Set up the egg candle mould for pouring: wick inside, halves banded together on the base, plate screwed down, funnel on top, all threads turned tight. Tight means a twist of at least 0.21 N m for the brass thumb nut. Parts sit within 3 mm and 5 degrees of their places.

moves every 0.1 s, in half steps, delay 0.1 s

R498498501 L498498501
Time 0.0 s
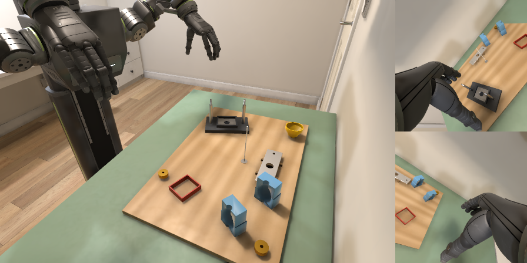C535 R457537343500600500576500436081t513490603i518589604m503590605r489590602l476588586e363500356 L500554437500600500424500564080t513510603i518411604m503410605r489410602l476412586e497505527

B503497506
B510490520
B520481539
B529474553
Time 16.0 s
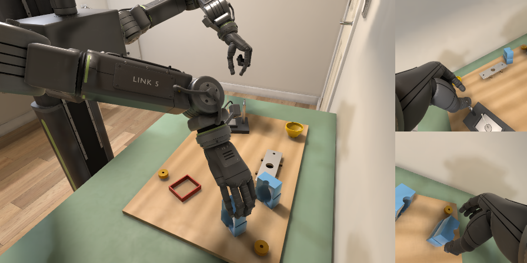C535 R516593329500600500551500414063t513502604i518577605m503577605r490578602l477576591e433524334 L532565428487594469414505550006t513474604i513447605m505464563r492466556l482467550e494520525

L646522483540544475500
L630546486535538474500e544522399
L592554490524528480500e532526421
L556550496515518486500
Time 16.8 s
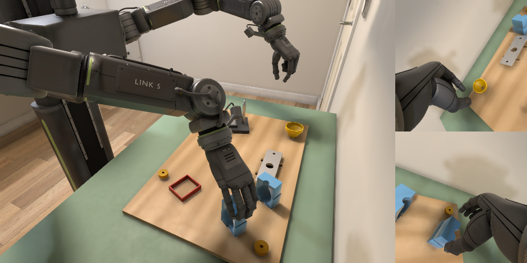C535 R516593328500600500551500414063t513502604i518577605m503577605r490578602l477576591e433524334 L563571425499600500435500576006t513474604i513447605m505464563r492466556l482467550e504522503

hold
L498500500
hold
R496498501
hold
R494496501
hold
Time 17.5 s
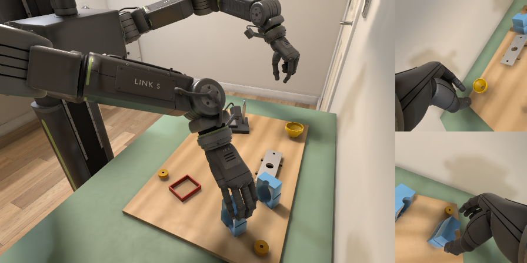C535 R516593328500600500551500414063t513502604i518577605m503577605r490578602l477576591e433524334 L563572425499600500435500576006t513474604i513447605m505464563r492466556l482467550e504522503

hold
R498498500
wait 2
R498504500
R498512500
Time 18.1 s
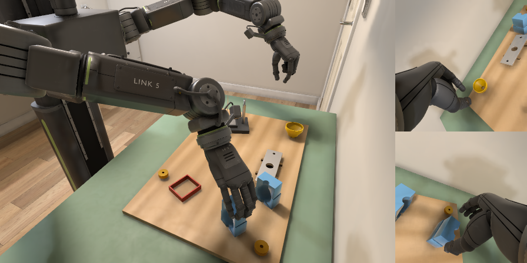C535 R516593328500600500551500414063t513502604i518577605m503577605r490578602l477576591e432524334 L563572425499600500435500576006t513474604i513447605m505464563r492466556l482467550e504522503

R498524500500502500500
R496532501
R496530501e508528498
R498522498e503528495
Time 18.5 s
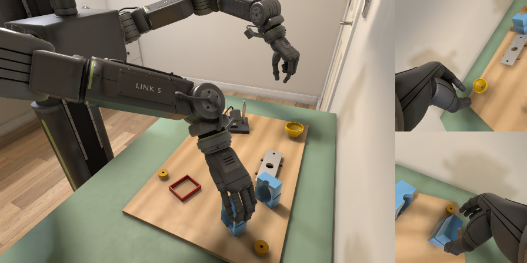C535 R516596329500600500551500414063t513502604i518577605m503577605r490578602l477576591e433526334 L563572425499600500435500576006t513474604i513447605m505464563r492466556l482467550e504522503

R498514498
R498508498
hold
hold
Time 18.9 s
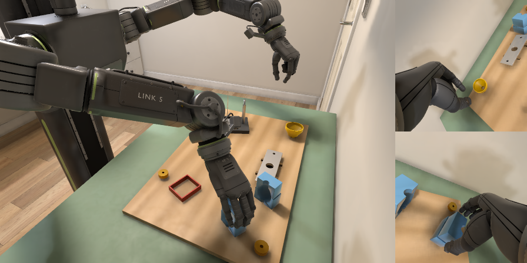C535 R516599328500600500551500414063t513502604i518577605m503577605r490578602l477576591e433529333 L563572425499600500435500576006t513474604i513447605m505464563r492466556l482467550e504522503

hold
Rt500503500i500497500m500497500r500497500l500497500
Rt500509500i500491500m500492500r500492500l500495500
Rt500502500i500499500m500498500r500494500l500497500
Rt501513500i500494500m500497500r500494500l500498499
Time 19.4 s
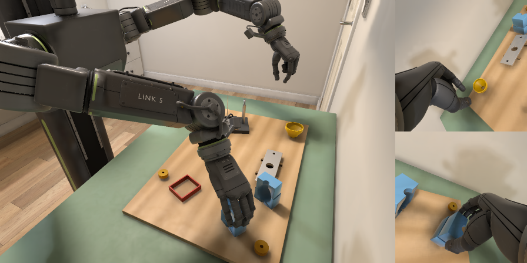C535 R516600328500600500551500414053t513507604i518571605m503572605r490573602l477571592e433529333 L563572425499600500435500576006t513474604i513447605m505464563r492466556l482467550e504522503

Rt500502500i500498500m500498500r500498500
Rt500504500i500495500m500495500r500496500l500497500
Rt500497500i500499500m500495500
Rt500504500i500498500m500499500r500496500l500496500
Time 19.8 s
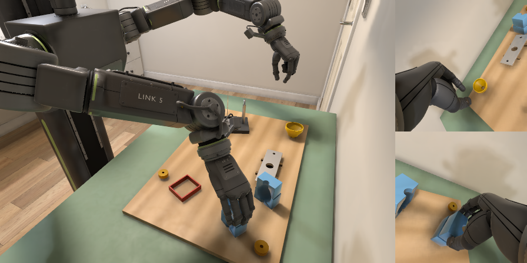C535 R516600328500600500551500414047t513510605i518569605m503570605r490568602l477569592e433529333 L563572425499600500435500576006t513474604i513447605m505464563r492466556l482467550e504522503

Rt501522496i500490499m500496499
Rt503537489i499482497m500493498
R497496503t503537487i499479496m500490498
R497484505500498500500t503532490m500488498r500499500
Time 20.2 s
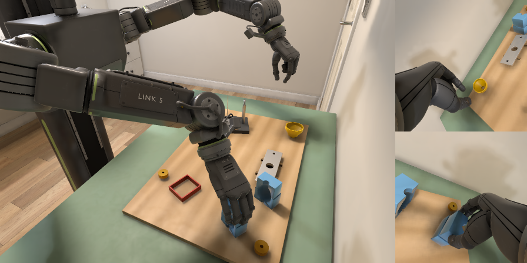C535 R516600328500600500551500414043t513514604i517569605m503570605r490565602l477566592e433529333 L563572425499600500435500576006t513474604i513447605m505464563r492466556l482467550e504522503

R495470515500492500500t502526493i500482497m500488498r500497500l500497500
R489456545500474500500t501520496i500485498m500491499
R483448581500454502500t501514497i500489499m501494499
R475446614500434502500t500510498i500491499m501495499e471462490
